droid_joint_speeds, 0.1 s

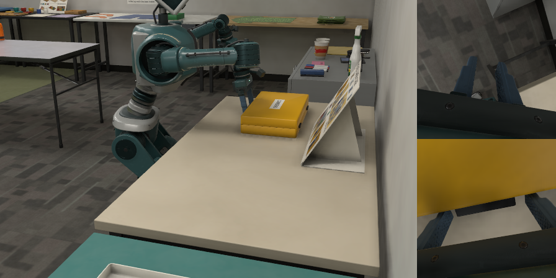R joints 97 15 -101 115 -99 84 115, 367 -8 51, 20 -5 -98, -24 -97 0, 104. L joints 129 110 -107 133 74 -103 -120, 300 475 147, 29 24 -93, 65 -76 1, 28. Torso joints 307. Base. Camera 325 -1878 598, -6 94 -35, 100 6 -1

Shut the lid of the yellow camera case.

[0.03, 0.00, 0.03, 0.02, 0.04, 0.03, 0.01, 0.06, 0.00, 0.00, 0.00, 0.01, 0.00, 0.00, 0.00, 0.75, 0.001, 0.000, 0.000, 0.00]
